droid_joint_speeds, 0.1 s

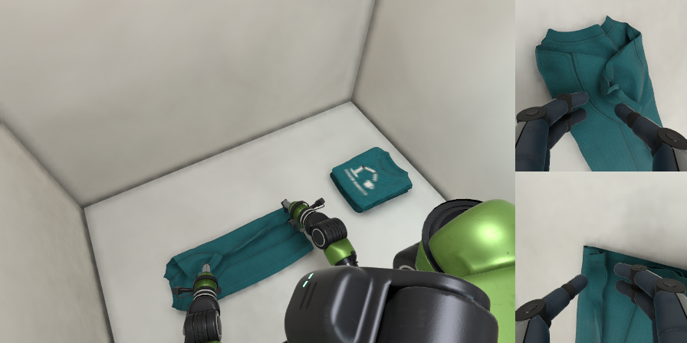R joints 1 -19 119 18 -34 154, 500 -210 65, 47 0 -88, -86 -24 -45, 32, tips 0 -25 146, 12 24 147, -12 24 147. L joints -17 -30 127 5 -31 160, 421 133 68, 47 0 -88, 78 -47 41, 32, tips 0 25 145, 12 -24 147, -12 -24 147. Torso joints 636. Base. Camera 41 99 1107, 53 -23 -82, -44 -90 -4

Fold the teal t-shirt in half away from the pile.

[-0.01, 0.02, 0.12, -0.07, -0.19, 0.10, 0.74, 0.000, 0.000, 0.000, 0.000, 0.000, 0.000, 0.000, 0.000, 0.000, 0.02, 0.04, 0.14, 0.03, -0.30, 0.01, 0.75, 0.000, 0.000, 0.000, 0.000, 0.000, 0.000, 0.000, 0.000, 0.000, 0.000, 0.000, 0.000, 0.00]
